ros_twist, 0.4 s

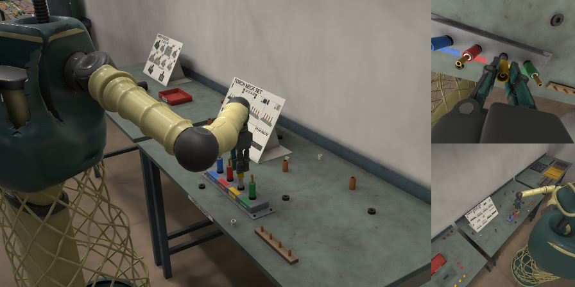R 395 -545 133, 0 0 -100, -40 -92 0, 22. Base. Camera -858 -1429 957, 71 56 -43, 60 -80 -5

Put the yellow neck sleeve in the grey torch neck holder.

twist: {linear: {x: -0.001, y: 0.000, z: -0.025}, angular: {x: 0.00, y: 0.00, z: 0.00}}
gripper: {position: 0.013}
cmd_vel: {linear: {x: 0.000, y: 0.000}, angular: {z: 0.000}}
